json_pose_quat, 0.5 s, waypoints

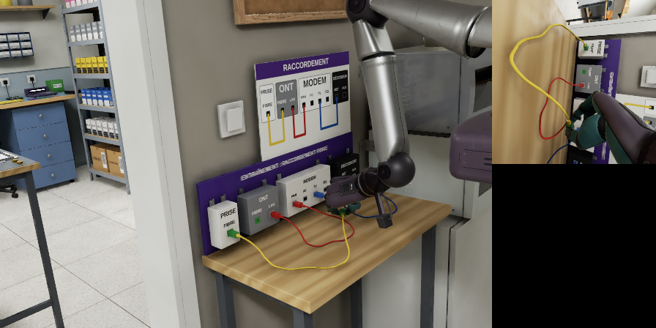R 485 -25 77, 44 -60 -67, 81 59 0, 2, tips 15 33 124, 16 57 125, 6 44 64, -10 41 57, -22 41 51. Base. Camera -172 893 522, 71 -65 -26, -69 -72 -8
{"arm": {"position": [0.485, -0.025, 0.077], "rotation": [0.363, 0.414, 0.814, -0.186], "gripper": 0.002, "thumb": [0.015, 0.033, 0.124], "index": [0.016, 0.057, 0.125], "middle": [0.006, 0.044, 0.064], "ring": [-0.010, 0.041, 0.057], "little": [-0.022, 0.041, 0.051]}, "base": [0.000, 0.000, 0.000]}

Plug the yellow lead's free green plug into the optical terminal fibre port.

{"arm": {"position": [0.543, 0.079, 0.089], "rotation": [0.402, 0.137, 0.903, -0.059], "gripper": 0.000, "thumb": [0.017, 0.050, 0.118], "index": [0.019, 0.042, 0.119], "middle": [0.006, 0.045, 0.063], "ring": [-0.010, 0.043, 0.056], "little": [-0.021, 0.042, 0.051]}}
